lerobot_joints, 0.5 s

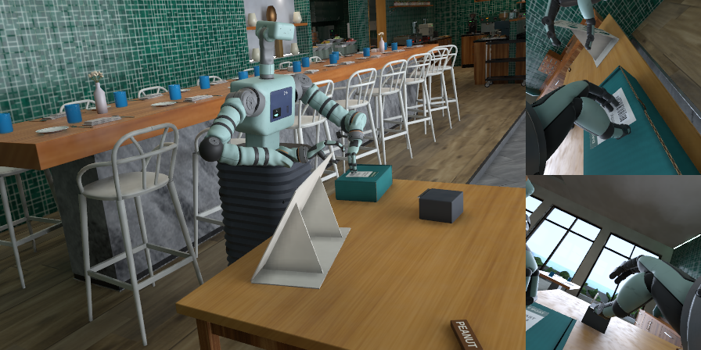R joints 12 70 -40 129 -48 -48 144, 466 -226 187, 77 41 -49, 56 -7 82, 50, tips 12 8 104, 18 70 105, 4 70 105. L joints 56 17 -48 92 75 -82 14, 461 -80 95, 6 1 -100, -27 96 0, 37, tips 13 -15 105, 18 -64 106, 3 -64 105. Torso joints 250. Base. Camera 1269 -1925 642, -54 80 -26, 84 54 -10
{"right_j1.pos": 12.0, "right_j2.pos": 69.8, "right_j3.pos": -39.6, "right_j4.pos": 129.0, "right_j5.pos": -48.1, "right_j6.pos": -48.3, "right_j7.pos": 143.8, "right_grip.pos": 62, "right_thumb_x.pos": 12.5, "right_thumb_y.pos": 7.8, "right_thumb_z.pos": 104.3, "right_index_x.pos": 18.0, "right_index_y.pos": 70.3, "right_index_z.pos": 105.5, "right_middle_x.pos": 3.7, "right_middle_y.pos": 70.4, "right_middle_z.pos": 104.9, "left_j1.pos": 55.6, "left_j2.pos": 17.0, "left_j3.pos": -47.7, "left_j4.pos": 92.0, "left_j5.pos": 75.3, "left_j6.pos": -82.3, "left_j7.pos": 14.0, "left_grip.pos": 45, "left_thumb_x.pos": 13.0, "left_thumb_y.pos": -14.8, "left_thumb_z.pos": 104.9, "left_index_x.pos": 17.7, "left_index_y.pos": -64.3, "left_index_z.pos": 105.9, "left_middle_x.pos": 3.4, "left_middle_y.pos": -63.8, "left_middle_z.pos": 105.2, "t1.pos": 250.2, "forward.pos": 0.0, "left.pos": 0.0, "turn_left.pos": 0.0}

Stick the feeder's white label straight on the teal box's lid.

{"right_j1.pos": 12.1, "right_j2.pos": 69.7, "right_j3.pos": -39.6, "right_j4.pos": 128.8, "right_j5.pos": -48.0, "right_j6.pos": -48.2, "right_j7.pos": 143.8, "right_grip.pos": 62, "right_thumb_x.pos": 13.1, "right_thumb_y.pos": 6.9, "right_thumb_z.pos": 104.2, "right_index_x.pos": 18.0, "right_index_y.pos": 71.0, "right_index_z.pos": 105.4, "right_middle_x.pos": 3.7, "right_middle_y.pos": 70.0, "right_middle_z.pos": 104.9, "left_j1.pos": 56.1, "left_j2.pos": 17.2, "left_j3.pos": -47.3, "left_j4.pos": 90.3, "left_j5.pos": 76.3, "left_j6.pos": -81.8, "left_j7.pos": 12.4, "left_grip.pos": 45, "left_thumb_x.pos": 13.2, "left_thumb_y.pos": -14.8, "left_thumb_z.pos": 105.0, "left_index_x.pos": 17.6, "left_index_y.pos": -63.9, "left_index_z.pos": 105.5, "left_middle_x.pos": 3.4, "left_middle_y.pos": -64.1, "left_middle_z.pos": 105.2, "t1.pos": 250.2, "forward.pos": -0.1, "left.pos": 0.1, "turn_left.pos": 0.0}
